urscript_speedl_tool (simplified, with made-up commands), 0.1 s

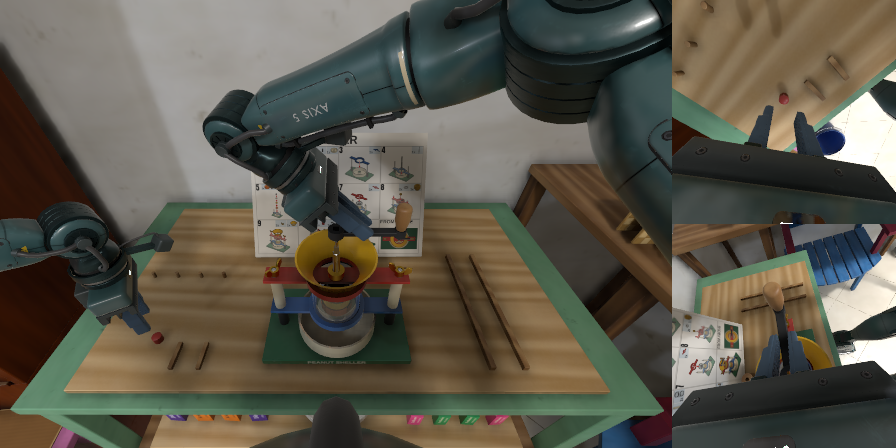R 38 274 321, 71 71 0, 0 -1 -100, 13. L -347 460 288, 0 100 0, 48 0 -88, 31. Base. Head 0 40. Camera 551, 0 64 77, 100 0 0

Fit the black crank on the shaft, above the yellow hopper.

right: speedl(in_tool([-0.037, 0.000, 0.036, 0.00, 0.00, 0.00]), a=5)
right: rq_move(234)
left: speedl(in_tool([0.000, 0.000, 0.000, 0.00, 0.00, 0.00]), a=5)
left: rq_move(184)
set_base([0.000, 0.000, 0.00])
set_head([0.00, 0.00])
